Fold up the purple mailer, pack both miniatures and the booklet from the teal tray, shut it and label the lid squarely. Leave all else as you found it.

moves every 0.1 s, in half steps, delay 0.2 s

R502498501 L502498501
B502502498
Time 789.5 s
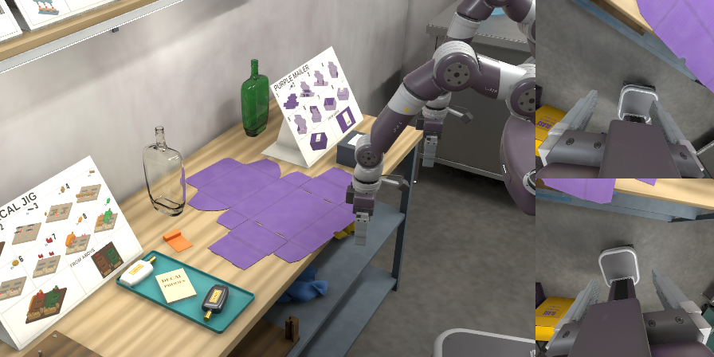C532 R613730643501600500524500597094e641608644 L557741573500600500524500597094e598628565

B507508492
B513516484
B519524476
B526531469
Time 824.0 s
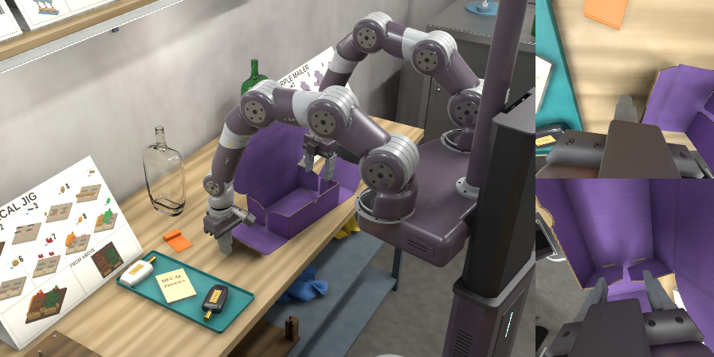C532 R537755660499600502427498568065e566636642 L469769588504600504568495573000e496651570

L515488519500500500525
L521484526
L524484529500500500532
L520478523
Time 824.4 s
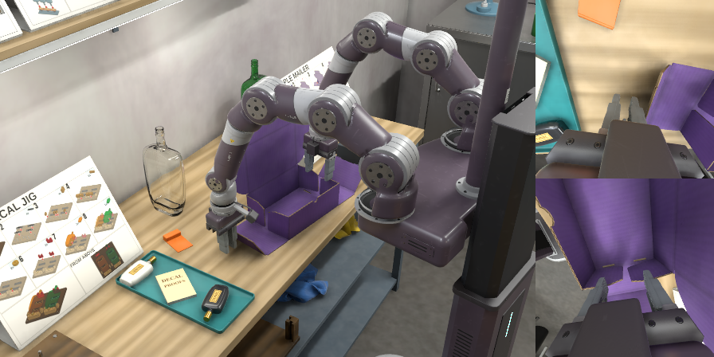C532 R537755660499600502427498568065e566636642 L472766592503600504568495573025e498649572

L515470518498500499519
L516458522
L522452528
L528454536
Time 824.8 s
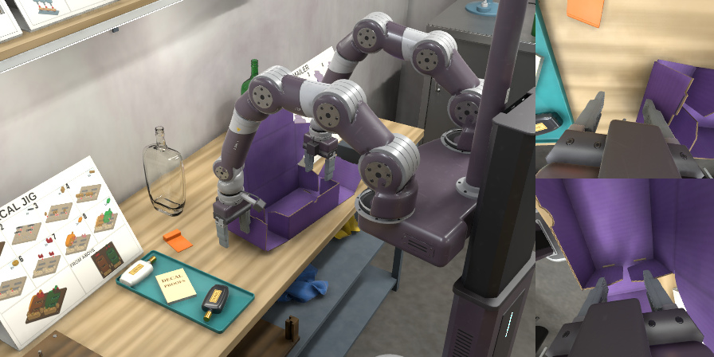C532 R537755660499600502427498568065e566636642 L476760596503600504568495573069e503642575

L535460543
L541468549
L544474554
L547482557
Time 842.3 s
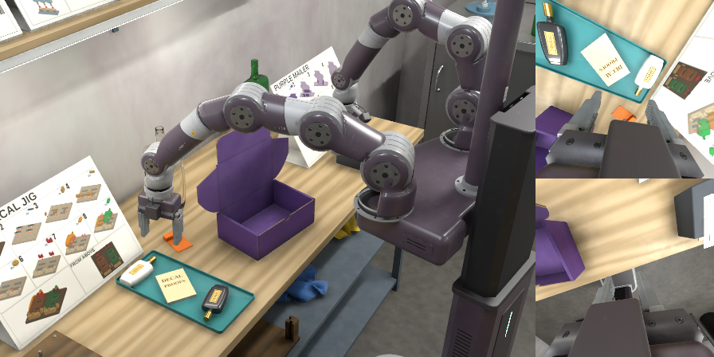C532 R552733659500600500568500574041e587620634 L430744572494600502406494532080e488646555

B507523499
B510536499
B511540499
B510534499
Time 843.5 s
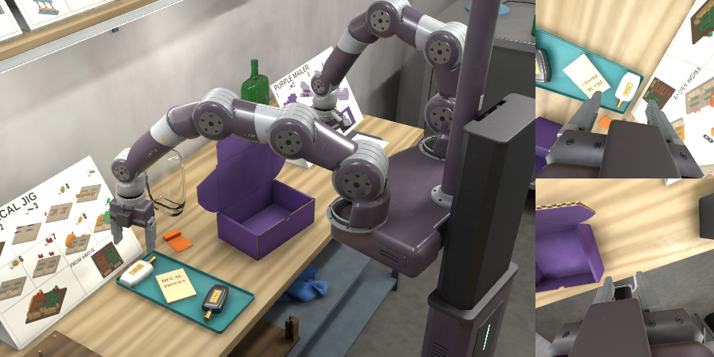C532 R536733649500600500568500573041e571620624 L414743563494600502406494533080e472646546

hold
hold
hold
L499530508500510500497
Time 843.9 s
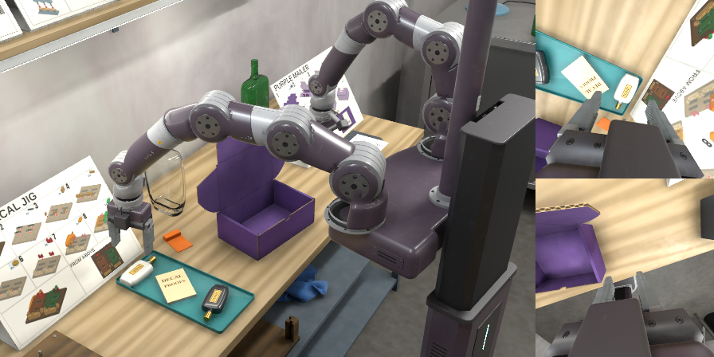C532 R536733649500600500568500573041e571620623 L414743563494600502406494533080e472646546

L498560518498522499500
L498572525498526499496
L499570523498524499495
L501564517500518500500
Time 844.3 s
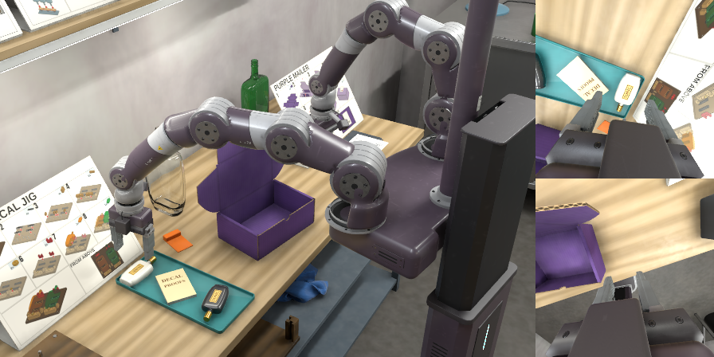C532 R536733649500600500568500573041e571620623 L413752565495600502410495542073e470656548

L503556511499512502500
L503548505499506502500
L504540501
L507522498
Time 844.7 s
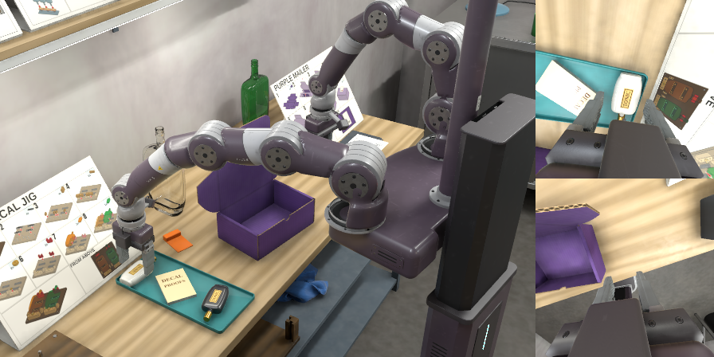C532 R536733649500600500568500573041e571620623 L413766569496600501415496553072e469670550

L510506495501500503495
L513500492
L513502494
L508502496
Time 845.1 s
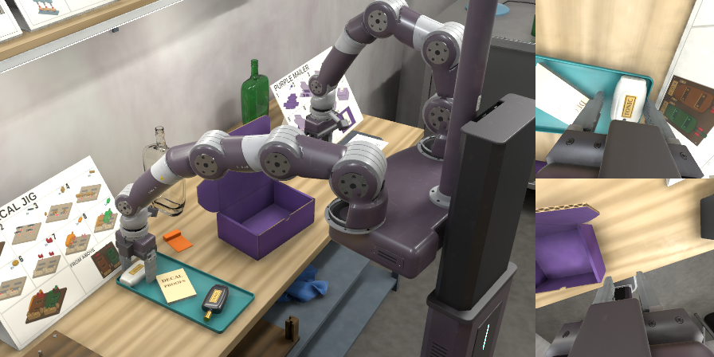C532 R536733649500600500568500573041e571620623 L414770568495600502415495553067e469670549

L507502498499500497500
hold
L506502500499500497495
hold
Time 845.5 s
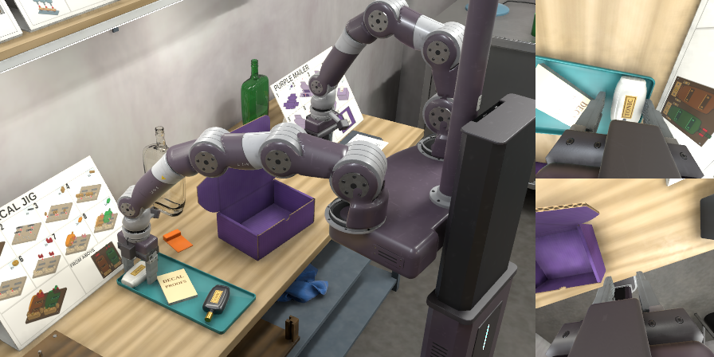C532 R536733649500600500568500573041e571620623 L415771567495600502415495553067e469670549

hold
L505502497498502499460
L505502497498502499460
L505502497501500498490
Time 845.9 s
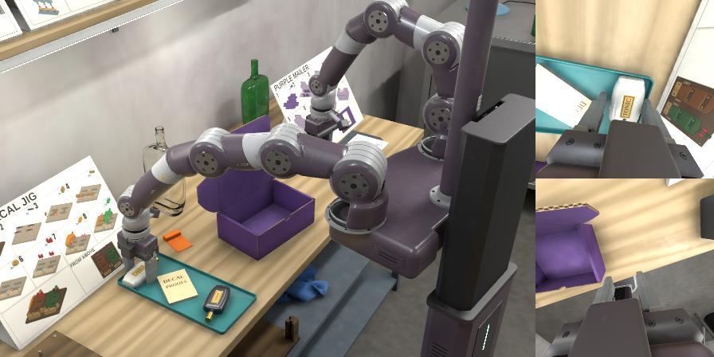C532 R536733649500600500568500573041e571620623 L415770568495600502415495553054e469670549

L507502498501500498490
L506502500498500499490
hold
hold
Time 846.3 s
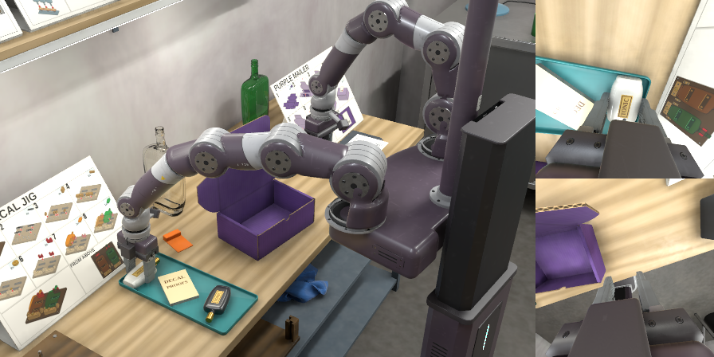C532 R536733649500600500568500573041e571620623 L415770567495600502416495553054e469670549

hold
hold
L504462499
L504422499500500500500
L502400501
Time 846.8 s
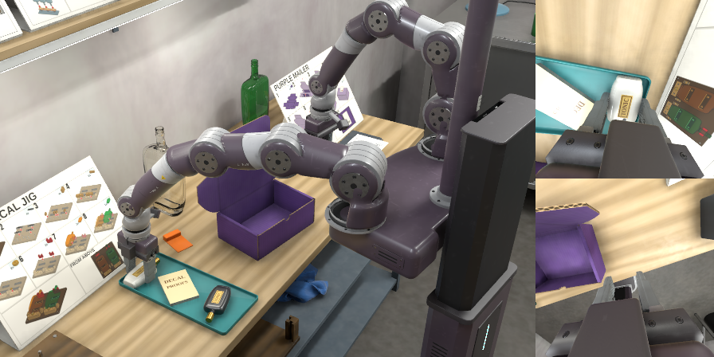C532 R536733649500600500568500573041e571620623 L415768567495600501416495553054e469667549

L511406499499502502500
L524420504499514502500
L542438507500530500500
L566460511499550497500
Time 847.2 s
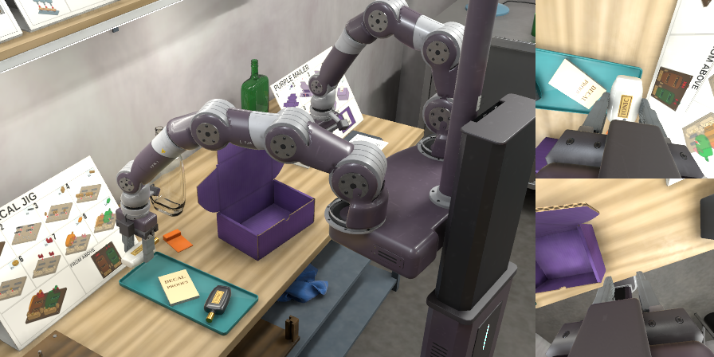C532 R536733649500600500568500573041e571620623 L418749568493600502418493557054e473648549

L584476514497568497500
L596486516495578496500
L600490515495580496500
L601492518497578497500
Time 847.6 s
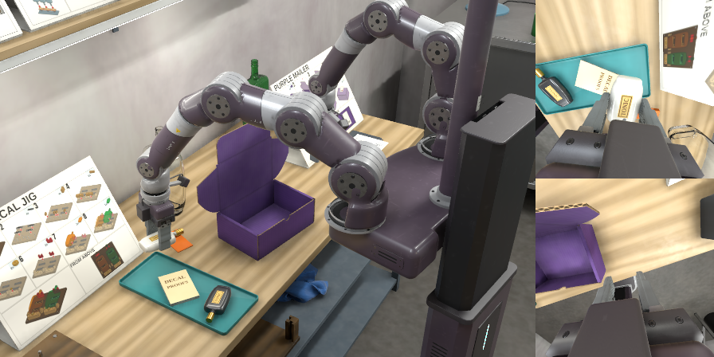C532 R536733649500600500568500573041e571620623 L437744571496600502460496592054e480635551

L601494520497576497500
L596494529497572497500
L592494542497566497500
L585496563499550497500
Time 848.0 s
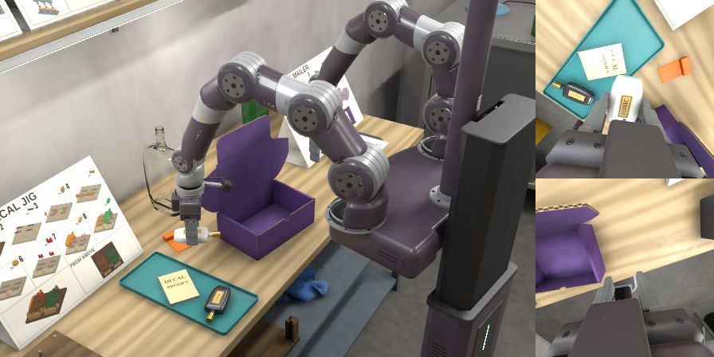C532 R536733649500600500568500573041e571620623 L455743575498600502508499600054e489627556

L581498581499534497500
L576498591501528498500
L574500595501526498500
L574500595501526498500
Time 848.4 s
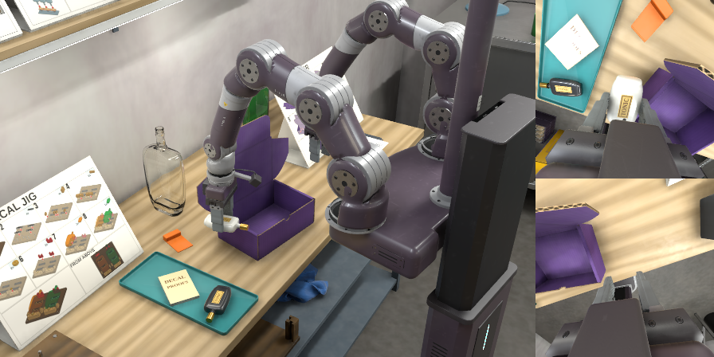C532 R536733649500600500568500573041e571620624 L473743591499600500537500593054e499625567

L574498597503526499500
L574498597503526499500
L572500597501526498500
L572500597501526498500
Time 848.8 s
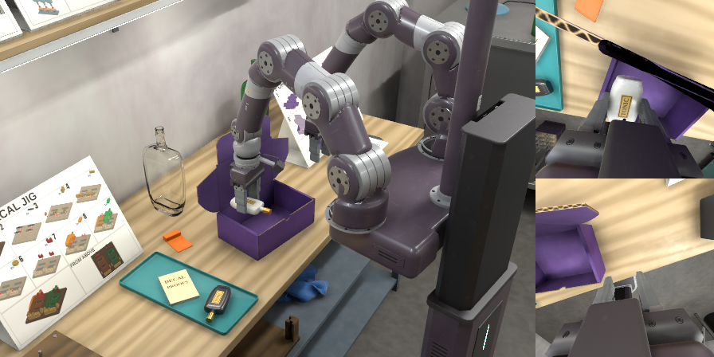C532 R536733649500600500568500573041e571620623 L489744611499600500555500584054e509628579

L568500589503526499500
L543498556502516501500
hold
hold
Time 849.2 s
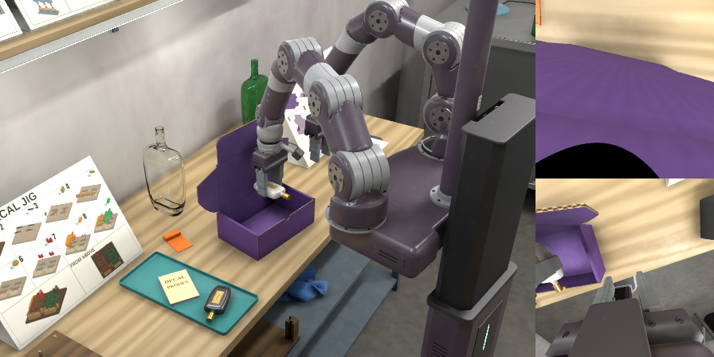C532 R536733649500600500568500573041e571620623 L502744628499600499568501574054e518633588

L501498498
hold
hold
hold
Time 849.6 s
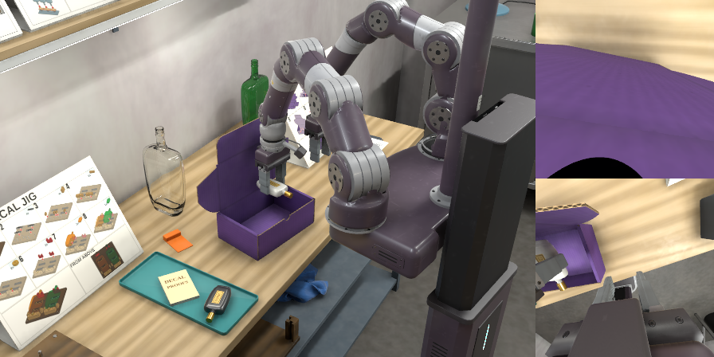C532 R536733649500600500568500573041e571620623 L502744629500600500568500573054e519633588

L499498497
hold
hold
hold
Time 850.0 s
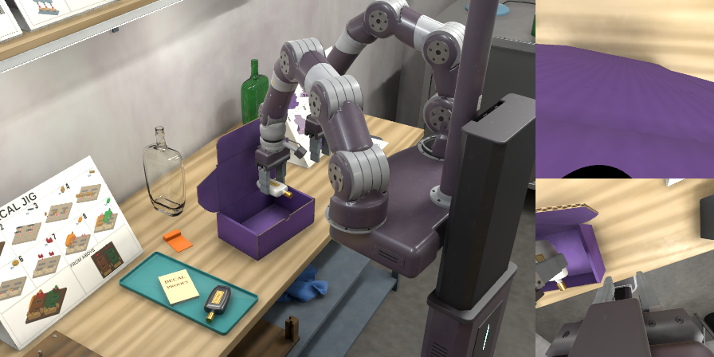C532 R536733649500600500568500573041e571620623 L502744629500600500568500573054e518633588

L501530496
L501564496
L501576496
L502574494503502499500
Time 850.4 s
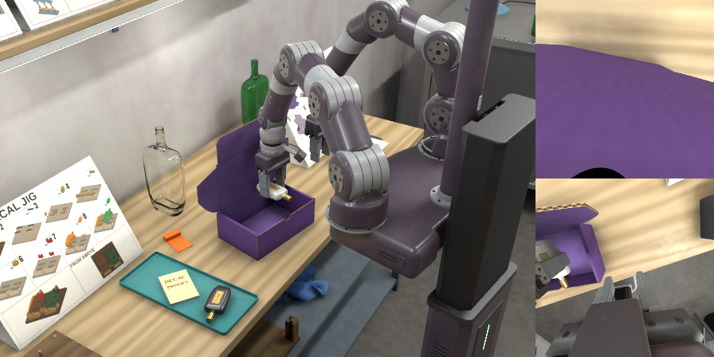C532 R536733649500600500568500573041e571620623 L502751629500600499568501573054e517638591

L502566494
L501556496
L501544496
L501532496
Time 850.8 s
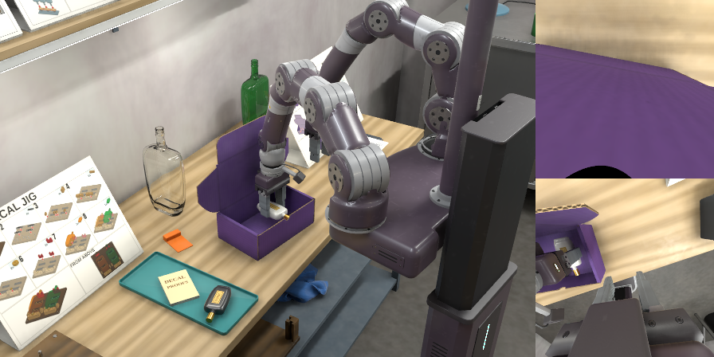C532 R536733649500600500568500573041e571620623 L502766628500600500569500573054e516650594

L501516498
L501504498500500500513
hold
hold
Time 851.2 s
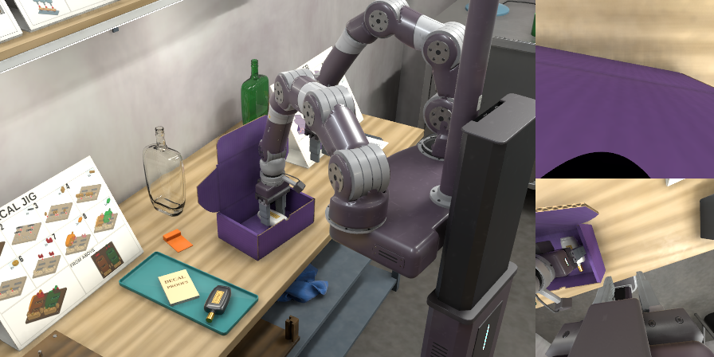C532 R536733649500600500568500573041e571620623 L502771628500600500569499573059e515654595

hold
L501490498
L501454498
L501418496
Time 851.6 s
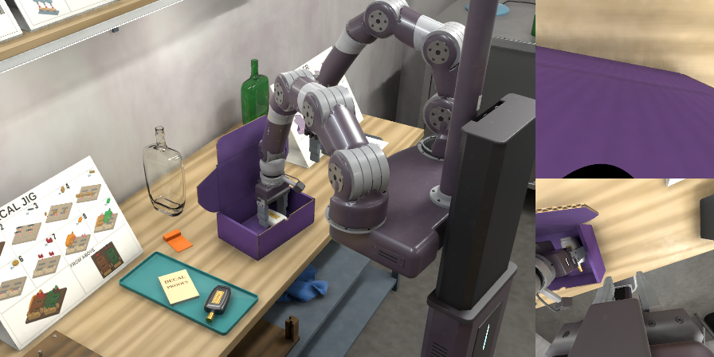C532 R536733649500600500568500573041e571620623 L502771628500600500569500573067e515654595

L499406491
L494416479500494500500
L482438452498470499500
L472462424498444499504
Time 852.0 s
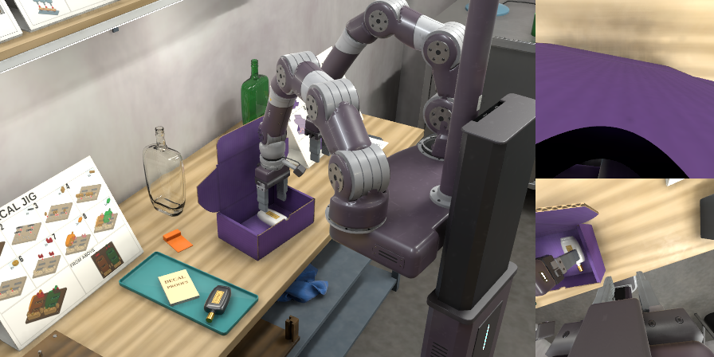C532 R536733649500600500568500573041e571620624 L501753626500600501567499574067e517638590

L465482400500430500500
L459494384500424500500
L457502379498422499500
L457502379498422499504
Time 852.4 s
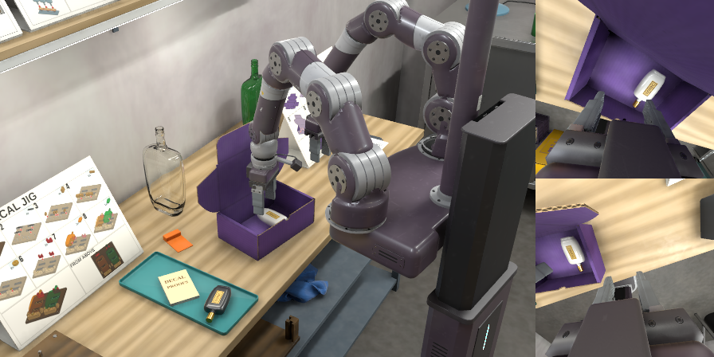C532 R536733649500600500568500573041e571620624 L494748606500600501525499597071e510629579

L459502380498422499500
L459502378498422499500
Re500502500 L459502380497422501500e448492433
L459502380497422501503e450494427
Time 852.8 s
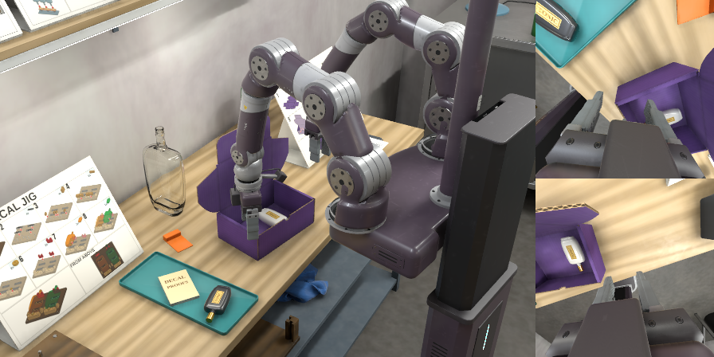C532 R536733649500600500568500573041e571620624 L483749577501600501460499592075e500626565

L459502380498422499500e454498420
L458502377498422499500e460502414
L457502379497422501500e465502411
L461502387497426501500e471504415
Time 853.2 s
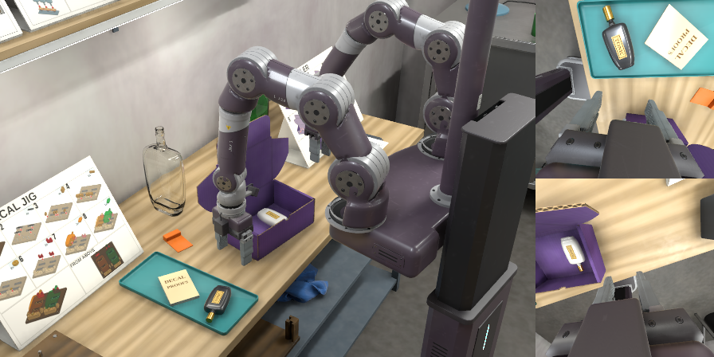C532 R536733649500600500568500573041e571620623 L474750555501600501420500560078e490625547

L477500428497454501500e483504448
L494500473497484501503e495502484
Le500500500
hold
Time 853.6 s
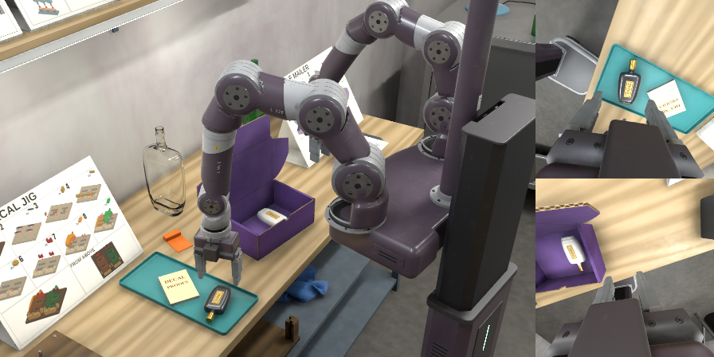C532 R536733648500600500568500573041e571620623 L468750539500600501404500528081e486626535

hold
hold
L495532503500498500497
L491564508500498500495
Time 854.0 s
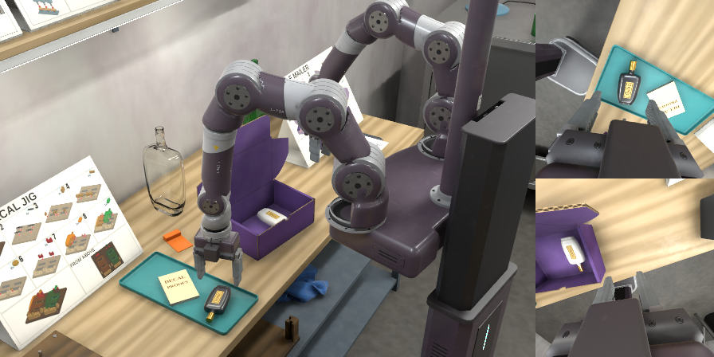C532 R536733649500600500568500573041e571620623 L468750539500600500404500528081e486626535

L491572508500498500500
L492564506499498502500
L497554501
L502544501
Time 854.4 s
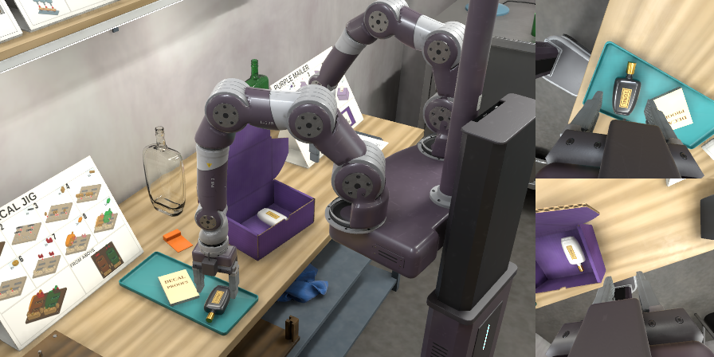C532 R536733649500600500568500573041e571620623 L466765541501600500404501527076e479639538

L504526499
hold
hold
hold
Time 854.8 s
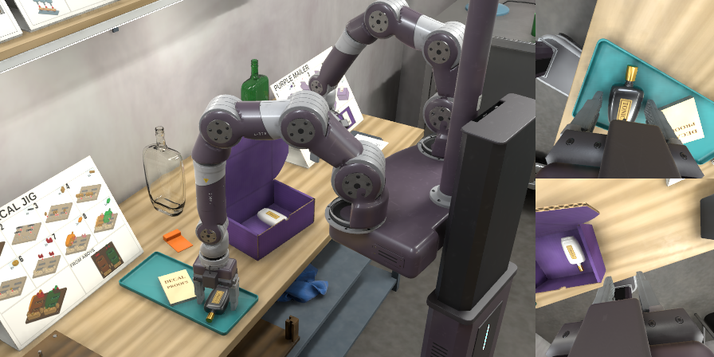C532 R536733649500600500568500573041e571620623 L466771540500600500404500527076e477645538

L502498501500500500460
L500498500500500500460
L500498500500500500460
L502498501500500500490
L502498501500500500490
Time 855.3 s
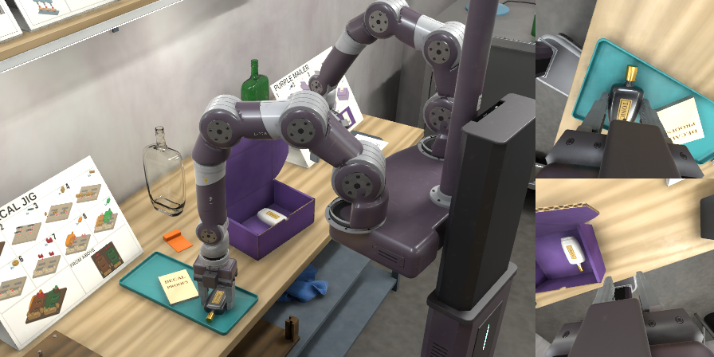C532 R536733649500600500568500573041e571620623 L466771541500600500404500527054e477645538

L503498499500500500490
hold
hold
hold
hold
